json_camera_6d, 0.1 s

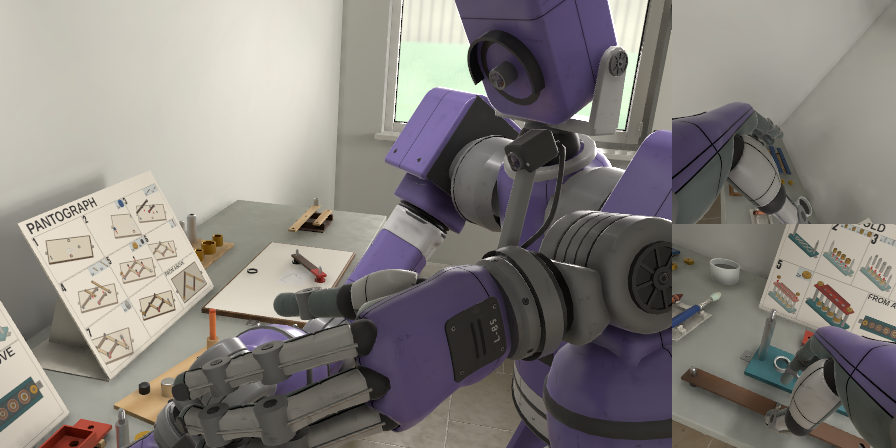R -230 339 647, -11 99 2, -97 -11 22, 21, tips 16 22 124, 15 72 126, 6 43 74, -10 40 65. L -46 67 357, -93 14 35, 30 -26 92, 96, tips 15 12 123, 21 -106 124, 4 -106 125, -13 -107 122. Base. Camera 1422, 4 -95 -30
{"right": {"position": [-0.230, 0.339, 0.647], "rotation": [-0.223, -0.005, -0.975, -0.968, -0.113, 0.222], "gripper": 0.021, "thumb": [0.016, 0.022, 0.124], "index": [0.015, 0.072, 0.126], "middle": [0.006, 0.043, 0.074], "ring": [-0.010, 0.040, 0.065]}, "left": {"position": [-0.046, 0.067, 0.357], "rotation": [-0.218, -0.955, -0.199, 0.303, -0.260, 0.917], "gripper": 0.096, "thumb": [0.015, 0.012, 0.123], "index": [0.021, -0.106, 0.124], "middle": [0.004, -0.106, 0.125], "ring": [-0.013, -0.107, 0.122]}, "base": [0.000, 0.000, 0.000]}

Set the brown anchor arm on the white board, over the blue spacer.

{"right": {"position": [-0.232, 0.349, 0.647], "rotation": [-0.225, -0.007, -0.974, -0.968, -0.112, 0.224], "gripper": 0.021, "thumb": [0.016, 0.022, 0.124], "index": [0.015, 0.072, 0.126], "middle": [0.006, 0.043, 0.073], "ring": [-0.010, 0.040, 0.065]}, "left": {"position": [-0.047, 0.067, 0.357], "rotation": [-0.218, -0.955, -0.199, 0.303, -0.260, 0.917], "gripper": 0.096, "thumb": [0.015, 0.012, 0.123], "index": [0.021, -0.106, 0.124], "middle": [0.004, -0.106, 0.125], "ring": [-0.013, -0.107, 0.122]}, "base": [0.000, 0.000, 0.000]}
